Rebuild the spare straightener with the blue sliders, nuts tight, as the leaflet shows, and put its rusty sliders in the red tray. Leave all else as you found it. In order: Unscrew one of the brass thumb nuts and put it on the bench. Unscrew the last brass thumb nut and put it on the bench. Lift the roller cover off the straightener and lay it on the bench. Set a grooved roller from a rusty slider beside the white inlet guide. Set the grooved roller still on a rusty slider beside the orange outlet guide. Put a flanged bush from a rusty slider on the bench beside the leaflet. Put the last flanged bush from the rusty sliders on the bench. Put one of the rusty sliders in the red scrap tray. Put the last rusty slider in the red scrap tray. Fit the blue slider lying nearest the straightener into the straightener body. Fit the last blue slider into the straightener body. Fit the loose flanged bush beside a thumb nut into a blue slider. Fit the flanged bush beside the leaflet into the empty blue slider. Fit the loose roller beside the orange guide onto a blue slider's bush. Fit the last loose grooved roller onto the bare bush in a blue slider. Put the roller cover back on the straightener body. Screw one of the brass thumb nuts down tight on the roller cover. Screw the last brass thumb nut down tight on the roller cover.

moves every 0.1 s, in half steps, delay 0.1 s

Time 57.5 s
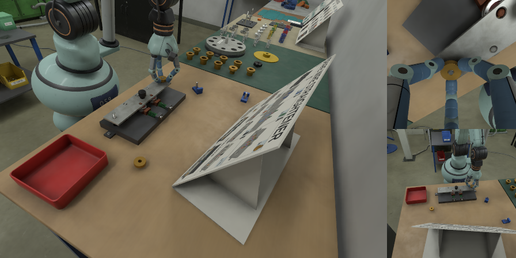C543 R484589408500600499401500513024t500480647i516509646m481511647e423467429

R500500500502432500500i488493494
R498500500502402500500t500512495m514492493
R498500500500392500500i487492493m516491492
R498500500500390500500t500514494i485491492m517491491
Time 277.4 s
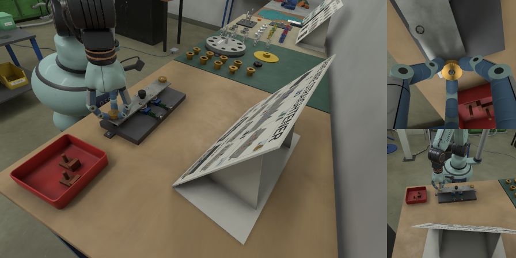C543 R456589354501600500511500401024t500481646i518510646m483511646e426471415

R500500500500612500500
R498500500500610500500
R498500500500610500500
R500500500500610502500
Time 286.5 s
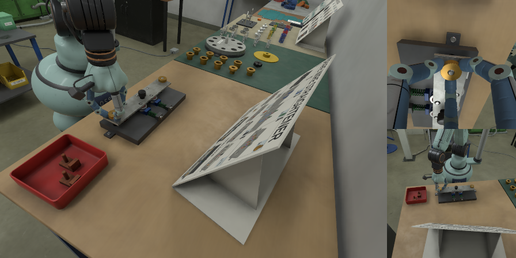C543 R456590354500600500438500578024t500480646i517510646m482509646e427471414

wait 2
Rt500507497i492496496m509495496
R498500500500496500500t500499500i499500500m500499500
Rt500498500i502501500m498501500
R500500500500490500500t500496500i503502500m497502500
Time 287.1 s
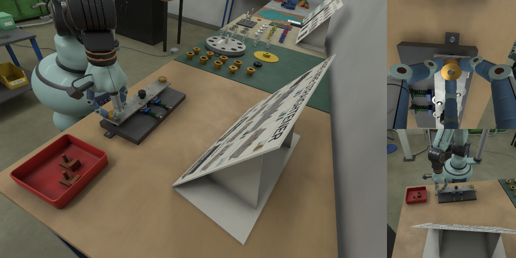C543 R456590354500600500439500579026t500479647i517510646m481510647e427471414

R500500500500454500500i503502500m497502500
R500500500500418500500
R500500500500402500500t500498500i502501500
R500500500500400500500i502501500m499501500
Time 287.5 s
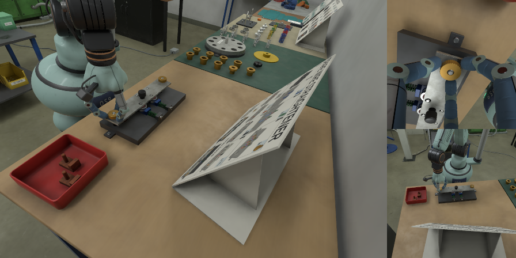C543 R456590354500600500416500554033t500475647i520512646m478511647e427471414

R500500500500400500500
R500500500500398500500m500501500
R500500500500398498500i501500501m500501500
R500500500500398498500
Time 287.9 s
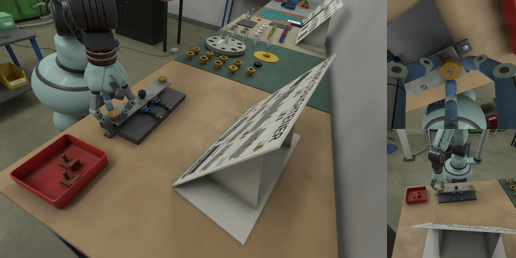C543 R456590354499600500402499480036t500474647i522513646m477512647e427471414

R500500500500400500500
R500500500500400500500
R500500500502398500500
R500500500502398500500
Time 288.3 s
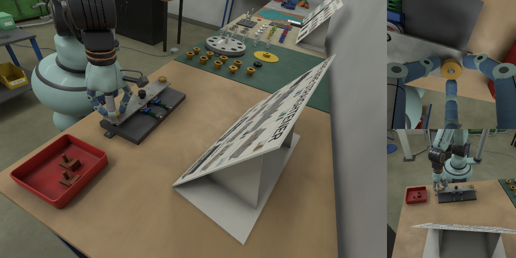C543 R456590354500600499444500417037t500474647i523513647m477513647e427471415

R500500500500398500500
R500500500500398500500
R500500500500398500500
R500500500500398500500
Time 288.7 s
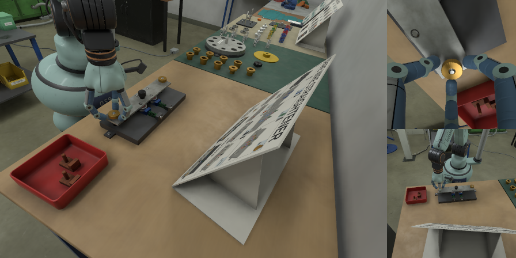C543 R456590354500600500517500402036t500474647i523513647m477513647e427471415

R500500500500400500500
R500500500502404500500
R500500500502440500500
hold
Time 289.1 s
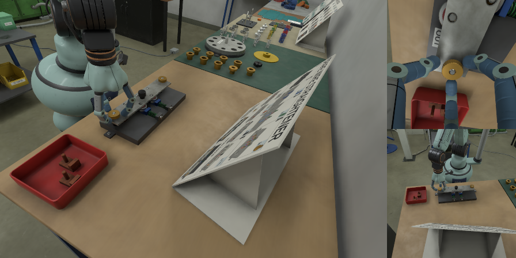C543 R456590354500600500581500441036t500474647i523513647m477513647e427471414

hold
hold
Rt500505500i495497500m505497500
hold
Rt500505500i495497500
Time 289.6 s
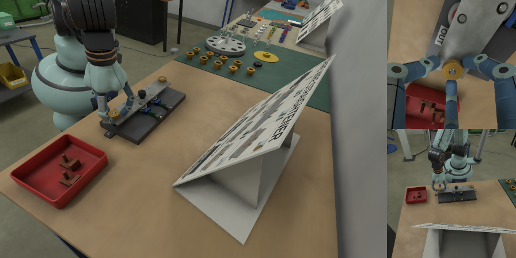C543 R456590354500600500585500448035t500475647i522513647m478513647e427471414

Rt500505500i499499500m505497500
Rt500505500m501500500
Rt500501500i497499499m502499499
Rt500505497i490494495m509495495
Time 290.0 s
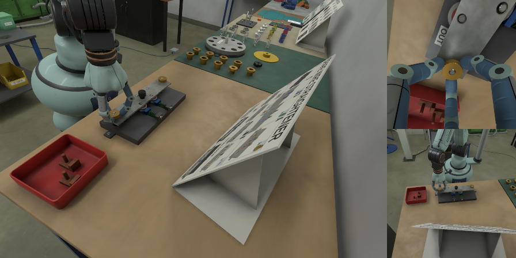C543 R456590354500600500585500448026t500480647i520511648m482511647e427471414

Rt500510495i483490492m515491492
Rt500514493i480488489m519489489
Ri481489490m518490490
R500500500498522500500
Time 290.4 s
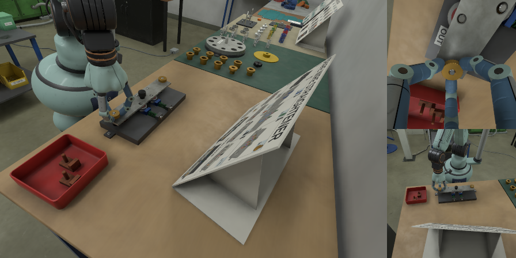C543 R456590354500600500585500448023t500481646i518510647m483509646e427471414

R500498500498564500500
R500498500500592500500i481490490
R500500500500600500500
R500498500500602500500
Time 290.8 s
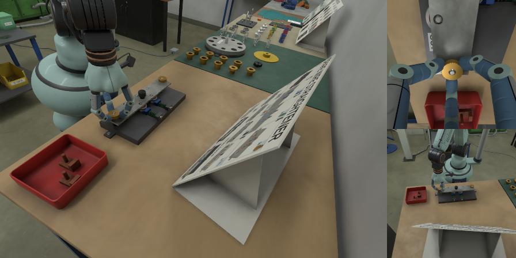C543 R456590354500600500549500413023t500481646i518509647m483510646e427471414

R500498500498604500500
R500500500498604500500
R500498500500602500500
R500498498500602500500
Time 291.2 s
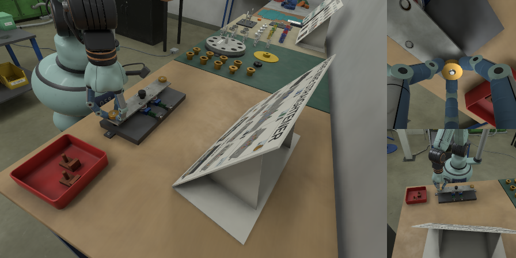C543 R456590354500600499473499404023t500481646i519509647m484510646e427471415

R500498498500600500500i480492490m516489491
R500498500500602500500
R500498500500604500500
R500498500498604500500
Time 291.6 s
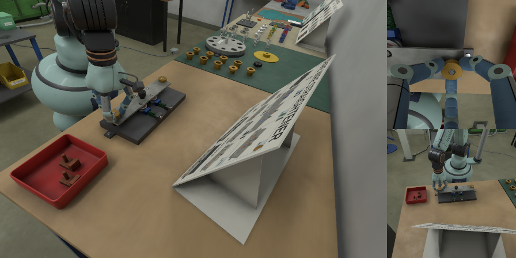C543 R456590354500600500413500450023t500481646i518510647m483509646e427471414

R498498500498602500500
R498498500500600500500
R498498500500602500500
R498498500500602500500
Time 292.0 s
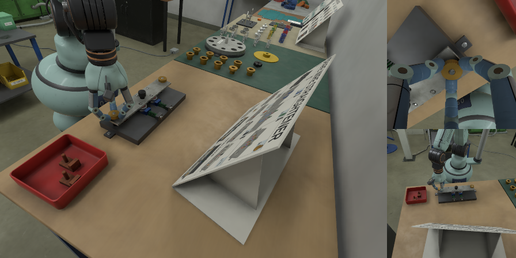C543 R457590354500600499403501526023t500481646i518509646m483510646e427471415

R498498500500602500500
R498498500500580500500
R498498500500540502500i479496491m515486491
Rm513484491
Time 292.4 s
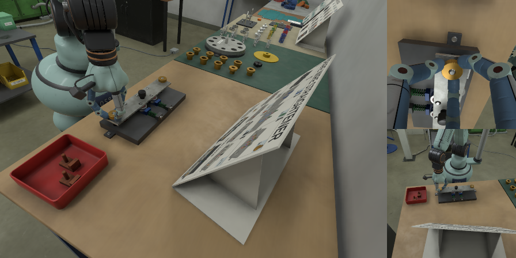C543 R457590354500600499438501578024t500481646i520506646m485513646e427471415

Ri477498490
Rm513482490
Rt500507497i489498496m508492496
Rt500501500i501500500m501500500
Rt500498500i503501500m499501500
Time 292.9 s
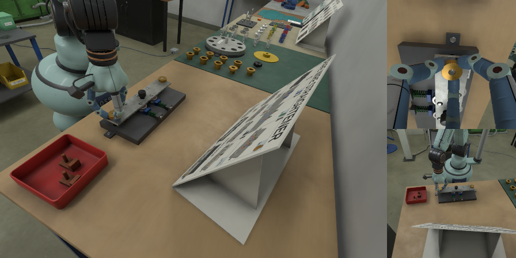C543 R457590354500600499439501579024t500480646i519506647m484513647e427471415

Rt500496500i504503500m497502500
Rt500490499i508507499m490504499
Rt500481499i513511500m483506499
Rt500486500i510510500m486504500
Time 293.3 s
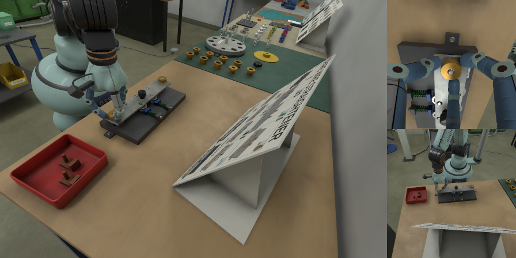C543 R456590354500600499439500579038t500473646i525510646m479516646e427471415

Rt500493500
hold
Rm499500500
hold
R500498500
R500496500
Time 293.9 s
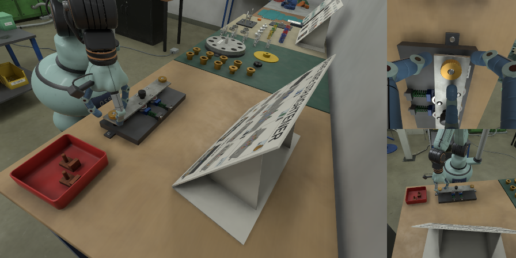C543 R456590354500600499439500579060t500462646i533519647m468519647e427471415

R500492500
R500486500
R500478500
R496464506
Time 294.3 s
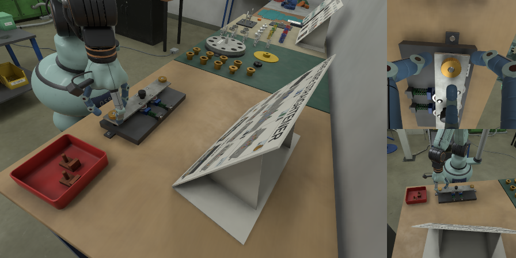C543 R456588354500600499439500579060t500462646i533519647m468519647e426470416

R489450517
R480436533
R471424548
R467424554502500500500
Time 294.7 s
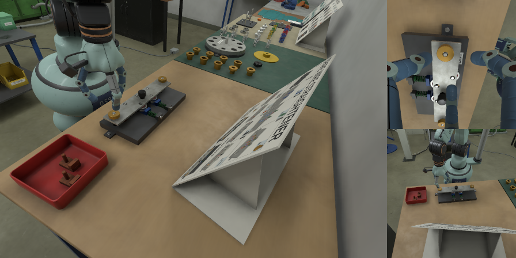C543 R454577358500600499439501579060t500462646i533519647m468519647e421467425

R467432552
R473446540
R482466527
R491482513
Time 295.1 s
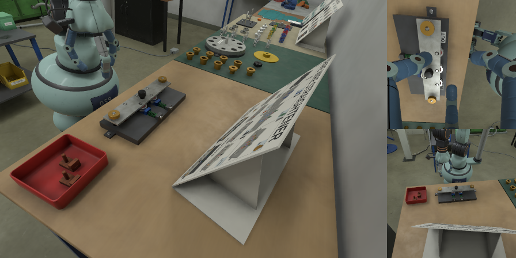C543 R447562369500600499439501579060t500462646i533519646m467519647e412465442

hold
R500498500
hold
hold
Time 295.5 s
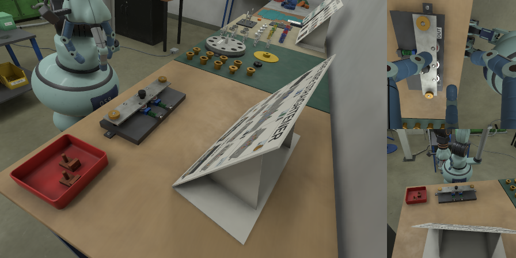C543 R446560371500600500439500579060t500462646i533519646m467519647e410465444

hold
hold
hold
hold
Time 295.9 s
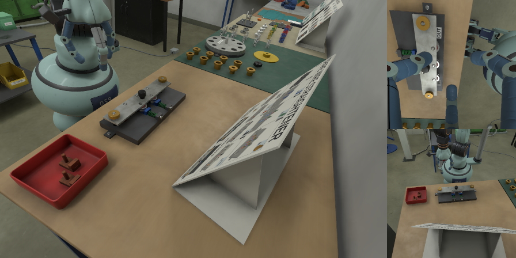C543 R446560371500600500439500579060t500462646i533519646m467519647e410465444

hold
hold
hold
hold
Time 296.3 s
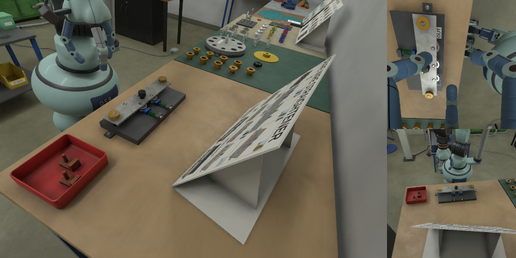C543 R446560371500600500439500579060t500462646i533519646m467519647e410465444

done
